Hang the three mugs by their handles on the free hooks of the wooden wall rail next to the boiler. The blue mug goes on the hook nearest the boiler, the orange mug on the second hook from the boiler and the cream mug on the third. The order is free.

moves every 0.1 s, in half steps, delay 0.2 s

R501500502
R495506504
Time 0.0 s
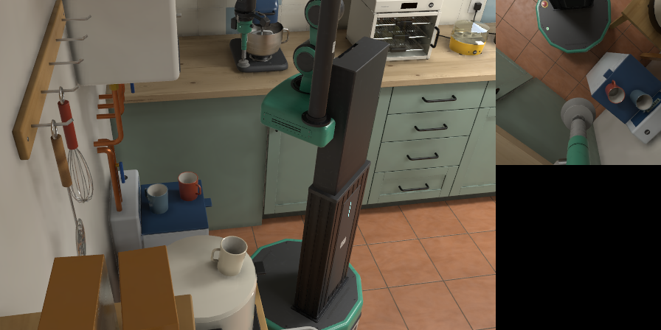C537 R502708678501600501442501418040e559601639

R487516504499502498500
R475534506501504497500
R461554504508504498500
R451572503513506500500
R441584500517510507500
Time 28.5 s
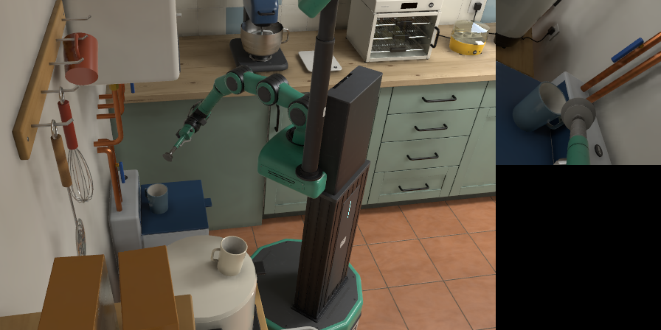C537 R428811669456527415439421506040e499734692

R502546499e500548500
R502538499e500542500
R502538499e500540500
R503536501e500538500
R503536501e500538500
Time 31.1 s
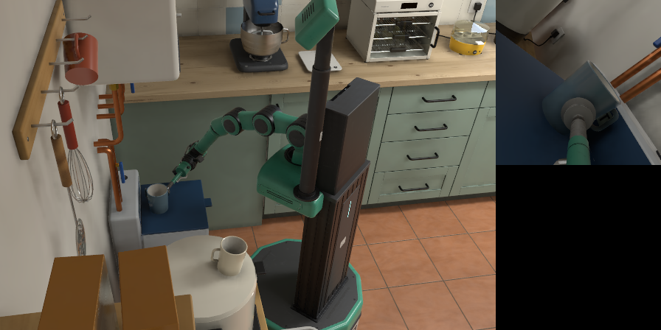C537 R424841654457512410444418516000e496773684

R496500489
hold
R498500494
hold
hold
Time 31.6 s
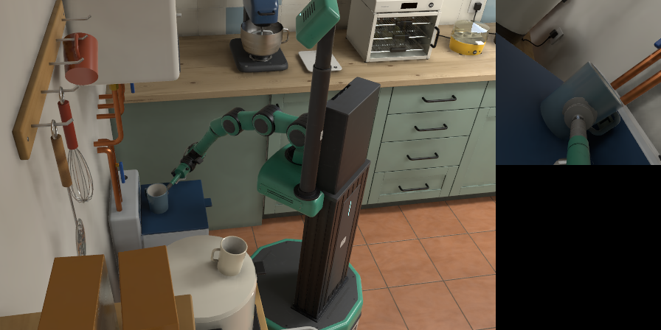C537 R423841652457511410445418517000e495773683

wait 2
R501498497
R501490497e500486500
R501476497e500474500
R499460498e500462500
R499450498e499454503
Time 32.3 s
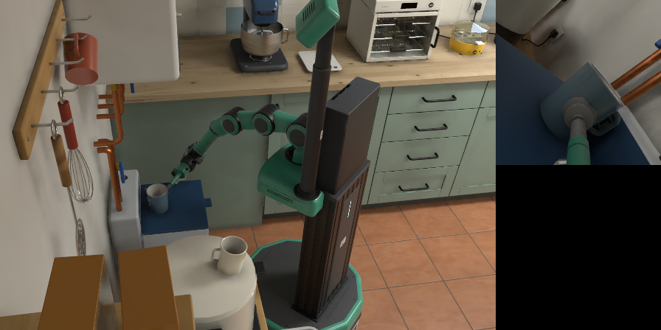C537 R423839652457512410444419516000e495770683

R499450498e499452503
R499456498e501460502
R501464497e502468499
R501464497e504470499
R501458497e503462501
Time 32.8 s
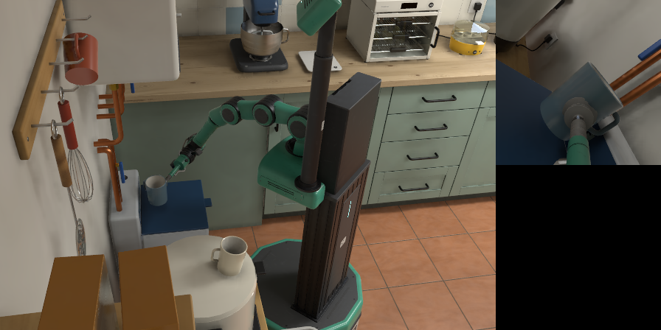C537 R423828652457512410444418516000e494759683

R499456498e503460501
R499458498e503462501
R499460498e503466501
R501462497e503466501
R501462497e503466501
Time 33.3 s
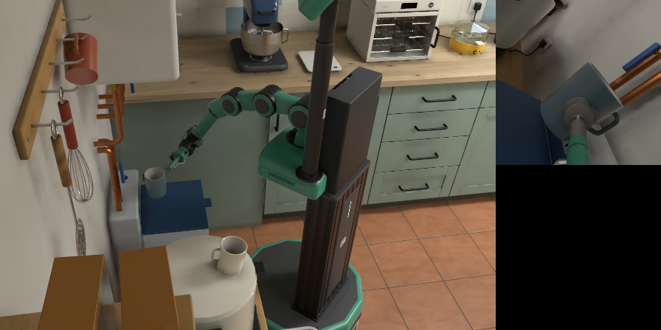C537 R423818652457512410444418516000e494748683

R501460497e503464501
R501462497e503466501
R499464498e504470501
R499460498e503466501
R501460497e503464501
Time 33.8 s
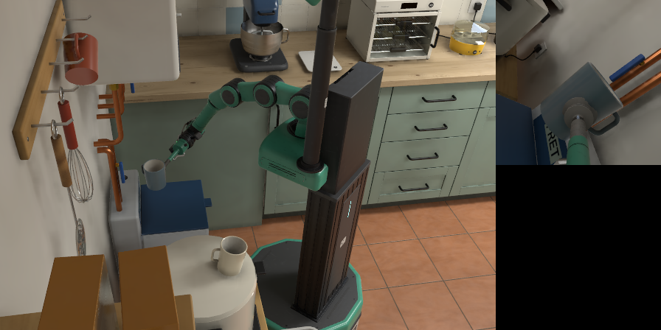C537 R423808652457512410444418516000e494739683

R501460497e503464501
R501460497e503464501
R501460497e503464501
R501468497e504474501
R499480498e506488498
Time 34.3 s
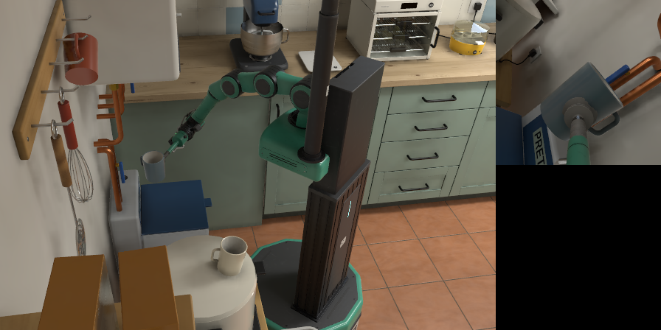C537 R423799652457512410444418516000e494731683

hold
hold
hold
hold
R501496497
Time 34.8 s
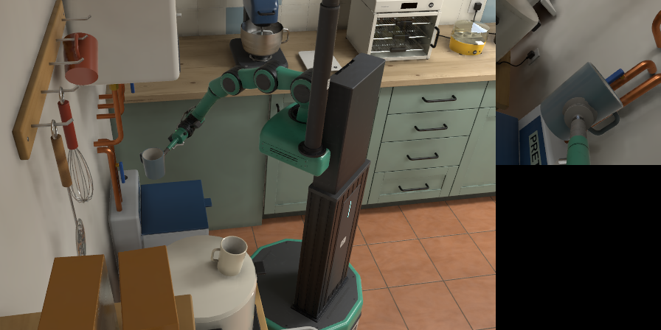C537 R423796652457512410444418516000e495728683

R503494497
R505484494503502501500
R508474487506504505500
R515464474507502508500
R526460454509500510500
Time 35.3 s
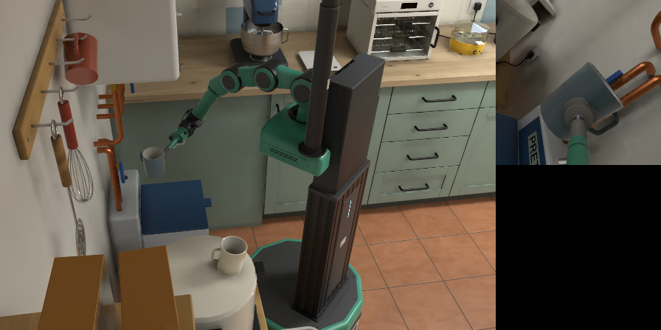C537 R423795651456512411445418516000e494725683

R531456438512502513500
R534454420516504516500
R532454408519502519500
R526454402522502523500
R517454400524504524500
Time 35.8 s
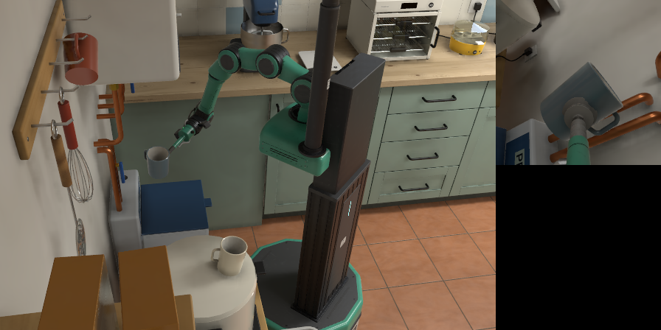C537 R431784637452517414455411508000e492703679

R510454398524504524500
R502452399525504526500
R496452401525506528500
R492448406527508527500
R487446410527508525500
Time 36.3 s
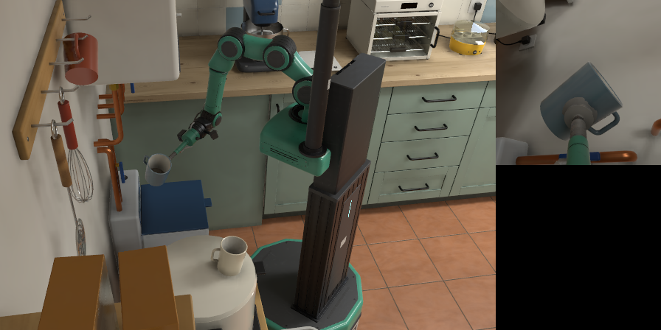C537 R433771609442524422478403487000e493678656

R482442416525508526500
R481438418525508526500
R478432423527510527500
R475426426527512525500
R473420433525514526500e553444442
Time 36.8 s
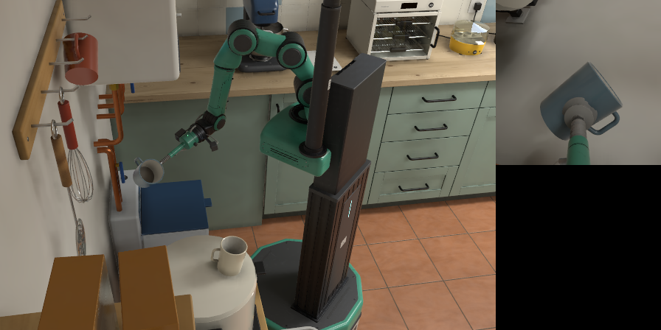C537 R430758589432526432496406467000e499666638

R472414437522514524500e555450449
R471408446522514524500e559452461
R473404454521516521500e563456472
R477398461519516519500e562456483
R482394468516516518500
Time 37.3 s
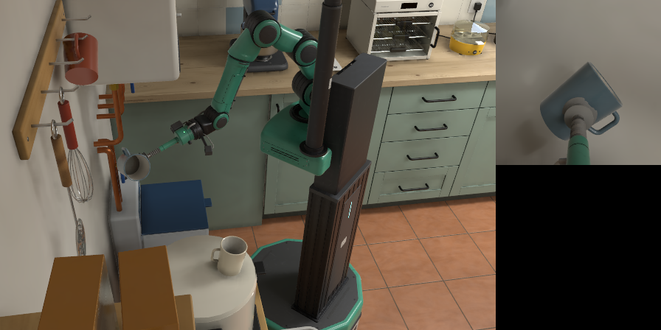C537 R424736572419524447511416446000e513652623

R485392478514516517500
R487392485513516515500
R493392492510514513500
R497390497509514514500
R501392504508514512500
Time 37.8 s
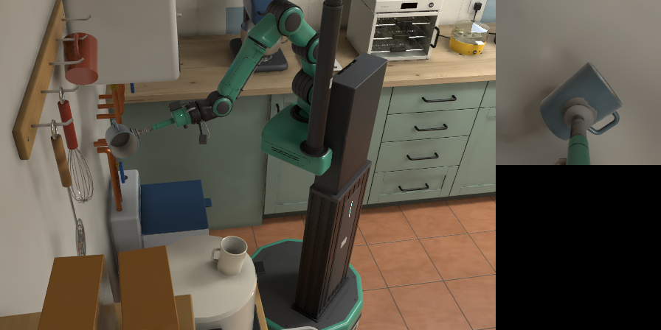C537 R421708565409518462513426434000e528642621

R504392507507514510500
R507392510505514509500
R510392513505512509500
R511392515504512507500
R512394517502512508500
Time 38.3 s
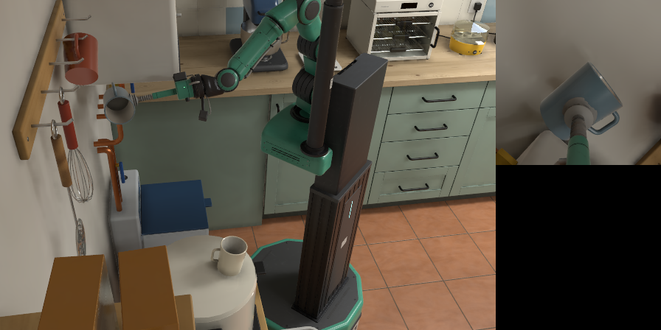C537 R424677567404510476511432427000e543634628

R510398520502512508500
R506404519502510506500
R500418515502508506500
R492436509504506505500
R487458504
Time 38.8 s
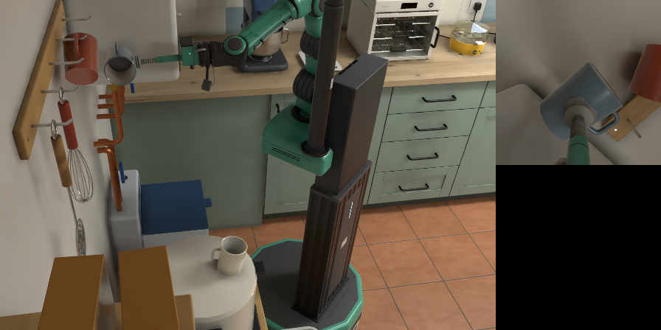C537 R427651572401506485508434425000e550631633

R485474500503502503500
R489490499501502502500
hold
hold
hold
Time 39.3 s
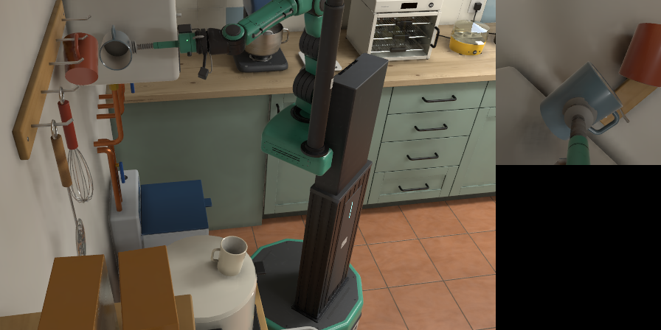C537 R425645573401504487507435424000e550631633

hold
R494500500
R491502499
R489502499
R491502499501502502500
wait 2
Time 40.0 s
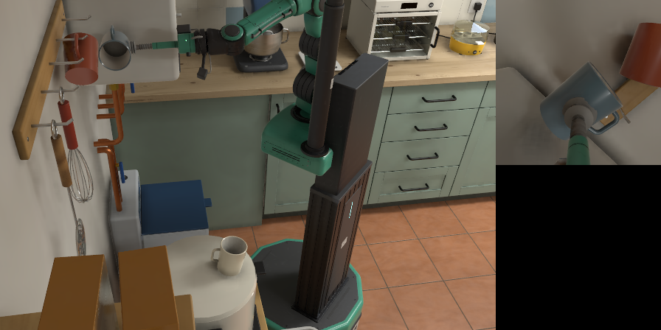C537 R424645573401504487507435424000e549631633

hold
R490488495
R484474490501498502500
R476462484
R474456483503498501500
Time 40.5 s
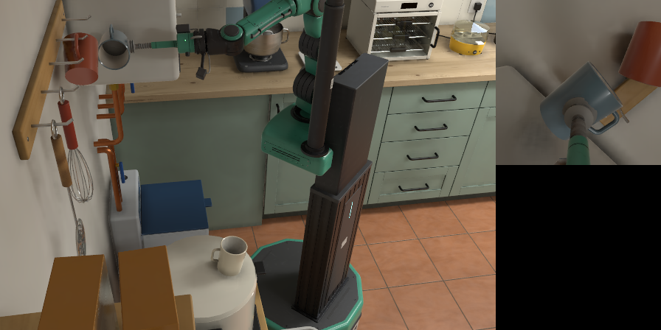C537 R423643572401504487507435424000e548631632

R476456482503498501500
R479462486
R480474489501498502500
R481484491
R481492493
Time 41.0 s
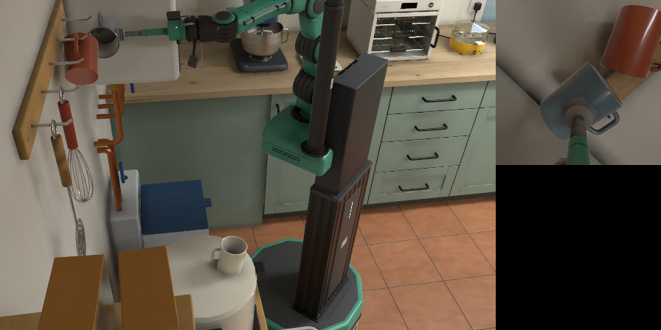C537 R419634568401503486509436423000e545631629

R481496493
R480498496
R480500498
R480502498
R482506497
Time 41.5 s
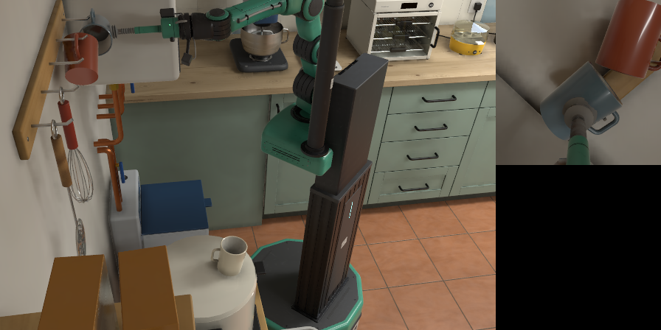C537 R415632567401503485509437423000e542632627

R482506497
R482506497
R480506498
R481506500
R484504501498500501500
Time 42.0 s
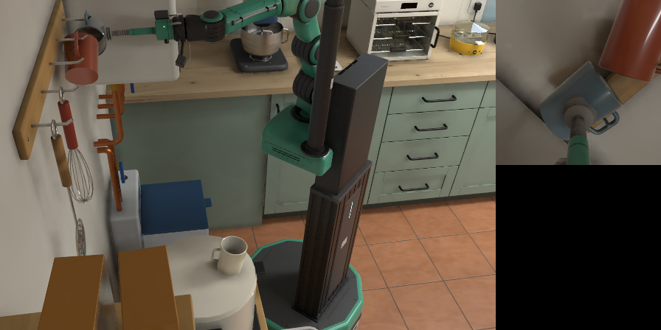C537 R411633567401503485509437423000e539633626

R487504500496500501500
R490504495487500500500
R495504489478500496500
R496504487471500494500
R498506486469500495500
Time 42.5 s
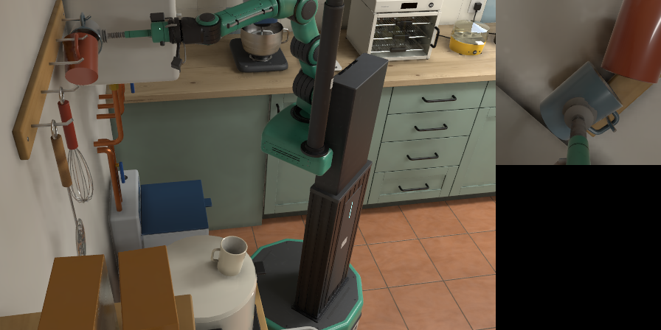C537 R409635566401503485509432427000e537634624

R496506489474500496500
R497504490480500498500
hold
R496504495497500499500
hold
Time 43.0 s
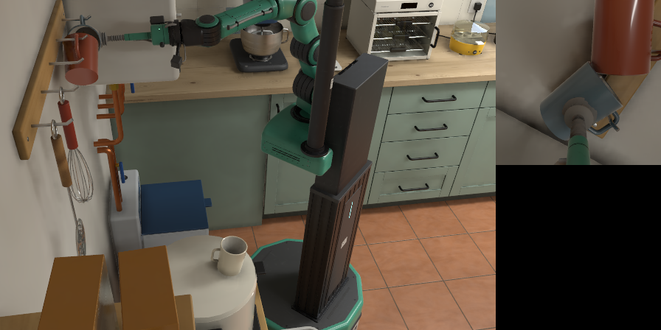C537 R409636564401503484506417444000e537634623

hold
R495504497499500498530
hold
hold
hold
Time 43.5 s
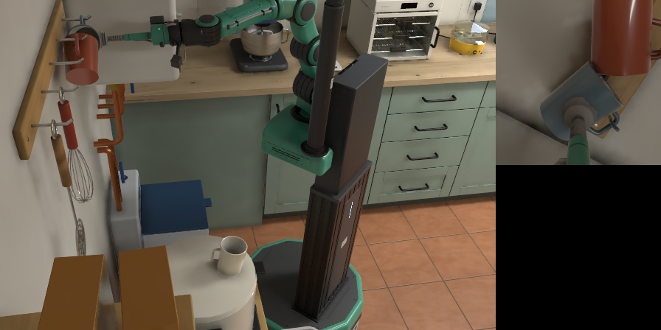C537 R409636563401504485505417445040e537634623

hold
R514488506
hold
hold
hold
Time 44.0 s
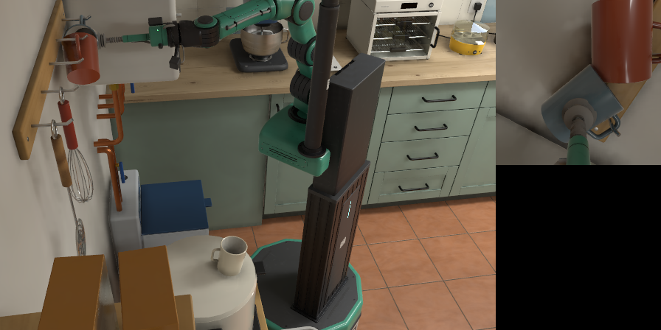C537 R409636563401504484505417445040e538634624

hold
hold
R504498505
R504498507
R504498507
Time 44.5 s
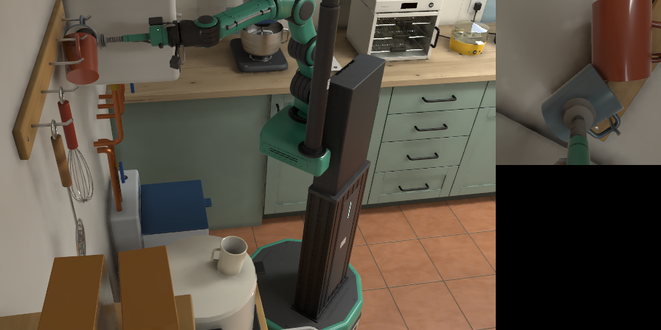C537 R408636563401504484505417445040e538634624

hold
hold
hold
R514498506
R532500509498498501500
R554516512
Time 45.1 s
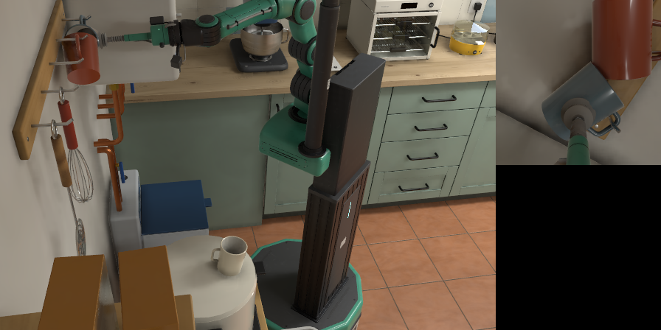C537 R409636563401504484505417445040e539633625

R564538511497500499500
R556568505497500497500
R539592496495500497500
R517606486496496499500
R504606480496494499500
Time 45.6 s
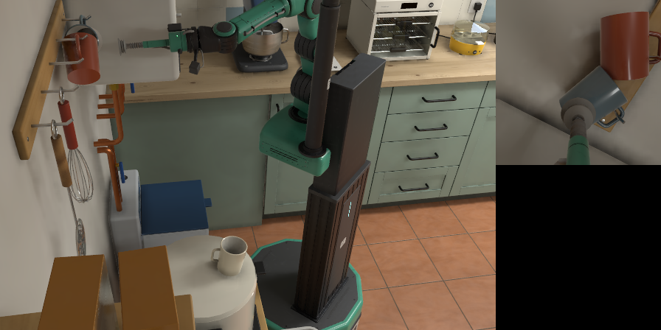C537 R421644565401504483505416446040e547631630

R494606475496492499500
R490604469496488499500
R489602464495484497500
R490600461494482494500
R493596456491478492500
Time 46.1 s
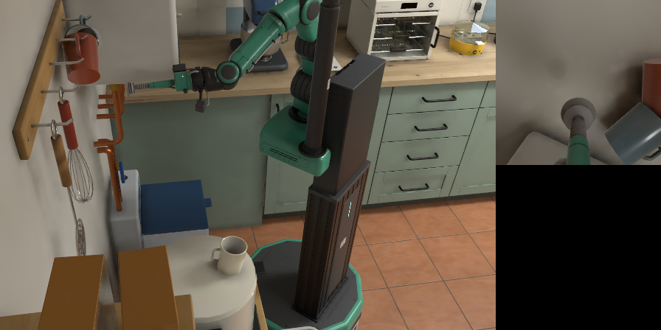C537 R422674558403505476508414450040e539636623

R498594454491474490500
R507594454489472485500
R515592455488470481500
R525586459489470478500
R533582465488470476500
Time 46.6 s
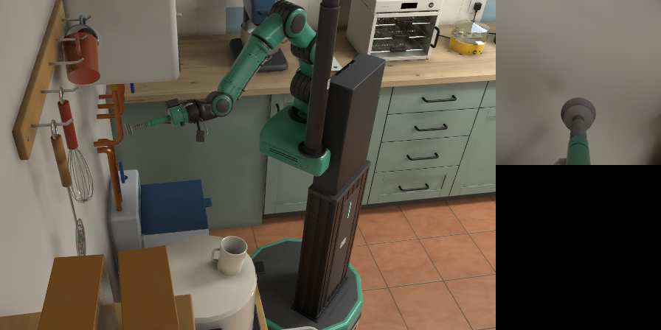C537 R421697546410511458509410458040e531642617

R538574474488472476500
R543572478488474474500
R547570483489476472500
R551566488489476470500
R555564493488476468500
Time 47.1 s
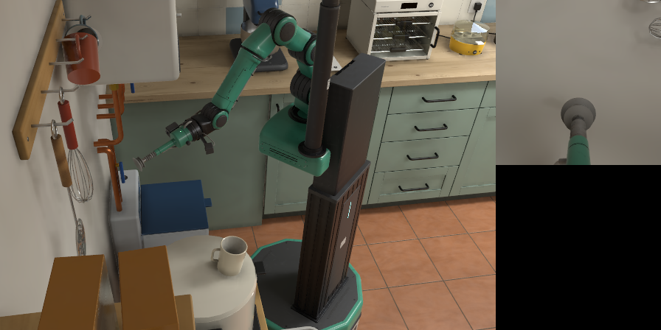C537 R429719538427522436499405468040e525647615

R556564497488478468500
R557564501490480468500
R556562504490480468500
R557560507490482468500
R557562509490482468500
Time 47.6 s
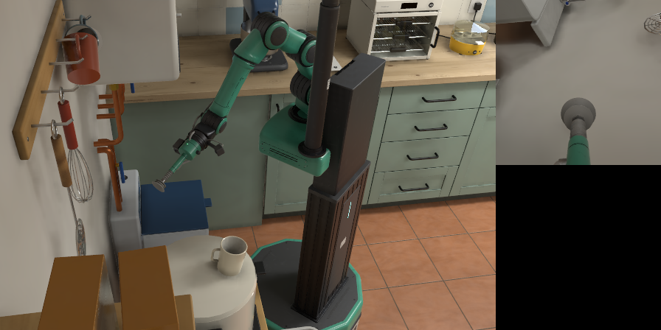C537 R445738536451534420476406475040e518651616

R558560511489484466500
R556560512489484466500
R557560514489484466500
R557560516492484467500
R556560518491486465500
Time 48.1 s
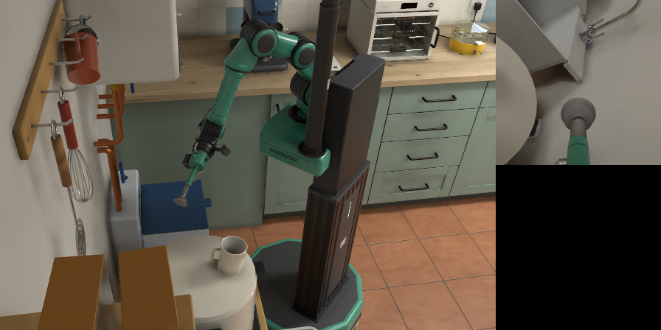C537 R458753538472538412454414478040e511656616

R556560518491486465500
R554562519491486465500
R553562517491486465500
R552562517491488465500
R552562517494488466500
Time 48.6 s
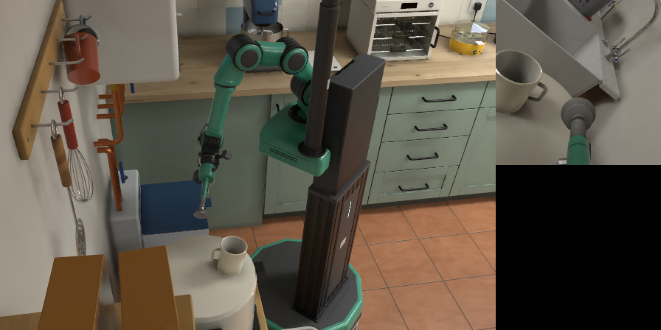C537 R473771543498535407430432476040e498673616

R547558515494488468500
R538552509494490473500
R526540504494494481500
R517528501496496489500
R508514500
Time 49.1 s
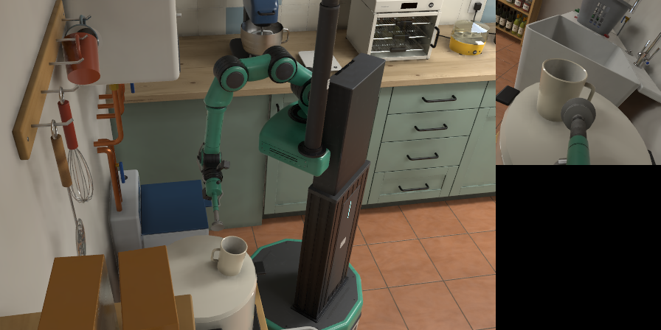C537 R485786546516528405416453472040e490690616

hold
R500498500500500500500
hold
hold
hold
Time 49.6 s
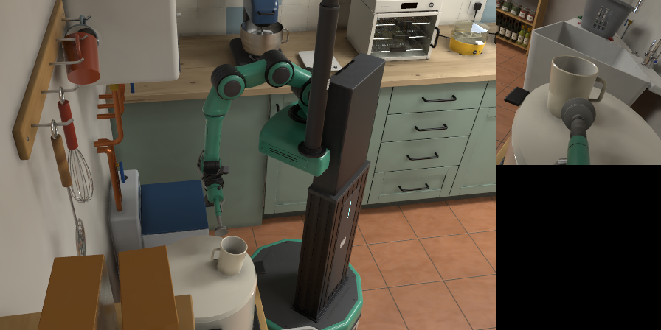C537 R486789546518526405415456471040e489693616

hold
R502498499
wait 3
R506504494494500502460
R515510487490500501500
R523516478485498500500
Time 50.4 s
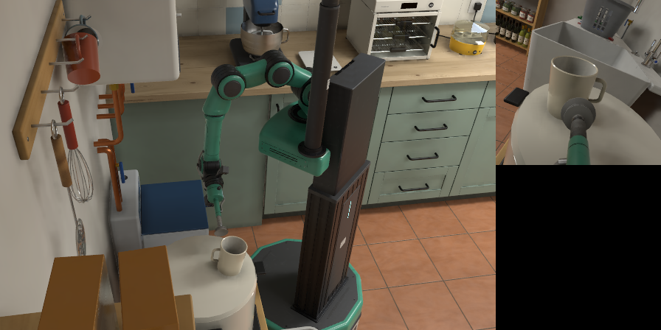C537 R486789545518526405415456471040e489693616

R525516471481500500500
R525516471481502500500
R520512477484502501500e500546475
R513506481e499530475
R509502482
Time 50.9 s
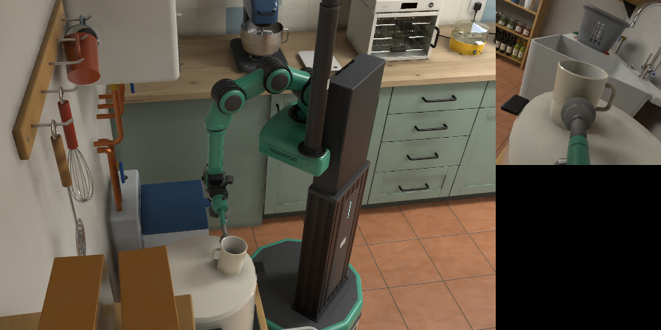C537 R491793539518512402415452478000e490707610

R503498484
R504500486
R504500486
R503500489
R502502493
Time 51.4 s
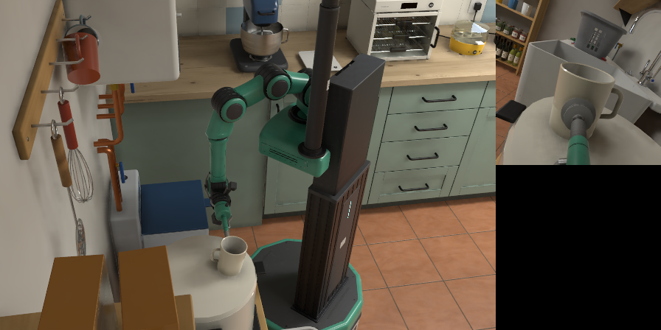C537 R493793535518510402415451479000e490708607

hold
hold
R503502497
hold
R502492499e498492501
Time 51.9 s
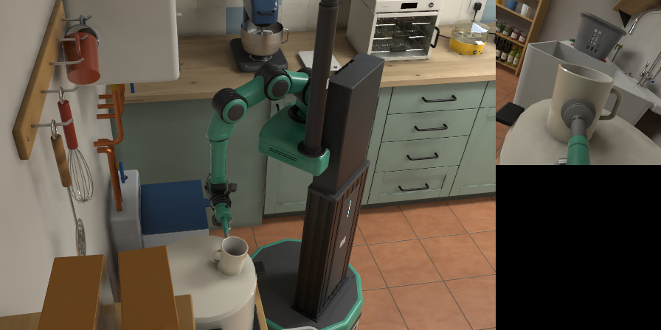C537 R493793533518509402415451480000e491708605

R502474499e498474501
R501454497e499456503
R499444498498500501500e499450503
R502444499e499450503
R503450501e499454503
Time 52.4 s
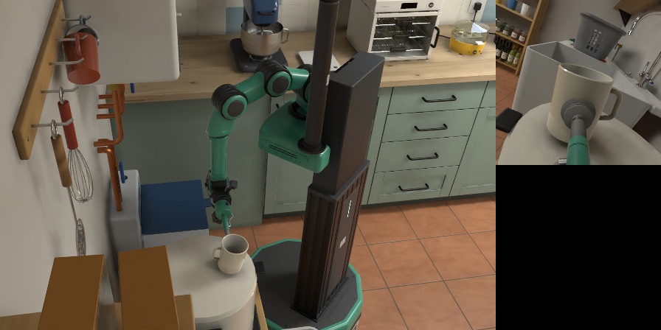C537 R493789533518510402415451479000e491703605

R502464499e497466503
R502484499e496486501
Re499500503
R502498499e499500503
Re499500504
